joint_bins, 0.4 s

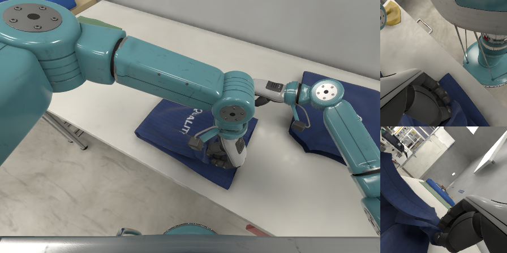R joints 27 32 -16 94 87 -57 -55, 529 -161 880, 25 44 -86, 41 76 50, 2, tips 15 40 123, 21 56 124, 4 57 125. L joints 98 -3 -106 98 90 -68 -18, 338 -58 882, 24 44 -86, 41 76 50, 2, tips 16 -39 123, 21 -57 124, 4 -57 124. Torso joints 289. Base. Head 0 57. Camera 145 0 1330, 54 0 -84, 0 -100 0

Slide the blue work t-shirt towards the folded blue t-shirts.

119 129 134 123 138 128 113 0 128 128 128 128 128 128 128 128 128 112 118 132 117 115 117 131 1 128 128 128 128 128 128 128 128 128 128 128 128 128 128 128
